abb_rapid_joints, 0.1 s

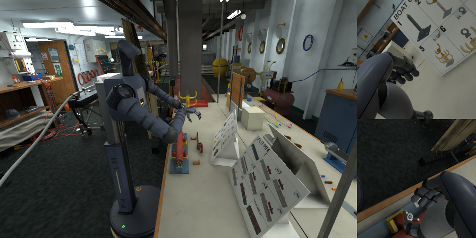R joints 53 8 -84 97 79 -67 -45, 298 131 106, 0 0 -100, -59 80 0, 33, tips 15 23 124, 21 70 125, 4 72 125, -12 74 122, -28 71 109. L joints -1 71 -32 128 -6 -46 67, 471 310 153, 40 9 -91, -91 16 -38, 63, tips 15 -8 124, 20 -86 125, 4 -86 125, -12 -87 121, -27 -88 110. Torso joints 789. Base. Camera 469 -1066 708, -10 92 -37, 100 9 -3
T_ROB_R: MoveAbsJ [52.6,8.2,-84.0,97.2,78.8,-66.6,-45.3], vmax, fine, tool0;
T_ROB_R: g_MoveTo 33.2;
T_ROB_R: Set_thumb [14.9,22.8,124.3];
T_ROB_R: Set_index [20.8,70.4,125.4];
T_ROB_R: Set_middle [3.6,71.8,125.3];
T_ROB_R: Set_ring [-12.3,73.9,122.0];
T_ROB_R: Set_little [-27.7,71.4,109.2];
T_ROB_L: MoveAbsJ [-1.4,70.8,-32.0,127.9,-6.0,-45.8,67.3], vmax, fine, tool0;
T_ROB_L: g_MoveTo 63.4;
T_ROB_L: Set_thumb [15.3,-7.6,124.0];
T_ROB_L: Set_index [20.5,-86.3,125.2];
T_ROB_L: Set_middle [4.1,-85.8,125.4];
T_ROB_L: Set_ring [-12.2,-86.8,121.3];
T_ROB_L: Set_little [-27.1,-87.5,109.7];
Set_torso [789.1];
Set_base [0.0,0.0,0.0];

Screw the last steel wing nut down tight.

T_ROB_R: g_MoveTo 28.8;
T_ROB_R: Set_thumb [15.9,28.8,123.3];
T_ROB_R: Set_index [20.8,66.4,124.4];
T_ROB_R: Set_middle [3.6,69.8,124.3];
T_ROB_R: Set_ring [-12.3,65.9,122.0];
T_ROB_R: Set_little [-27.7,68.4,109.2];
T_ROB_L: g_MoveTo 64.0;
T_ROB_L: Set_thumb [14.7,-7.1,124.1];
T_ROB_L: Set_index [20.5,-86.1,125.2];
T_ROB_L: Set_middle [4.0,-85.8,125.6];
T_ROB_L: Set_ring [-12.1,-87.0,121.5];
T_ROB_L: Set_little [-27.5,-90.8,108.4];
